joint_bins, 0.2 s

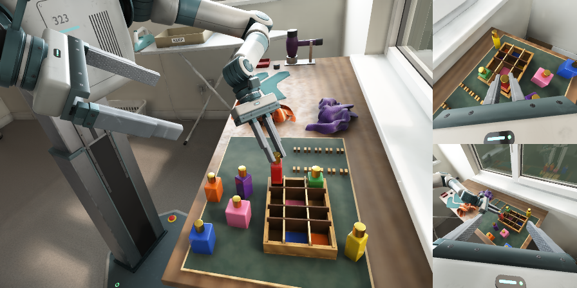R joints 46 57 -22 141 -90 73 28, 475 -161 459, 36 71 -60, 74 -61 -28, 128. L joints 56 49 -86 129 -155 61 57, 554 124 159, 55 -35 -76, -55 -84 0, 23. Torso joints 810. Camera 775 -442 636, -49 67 -56, 85 50 -15

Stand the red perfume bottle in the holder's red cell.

128 128 128 128 128 128 128 255 124 128 127 124 124 124 128 0 128
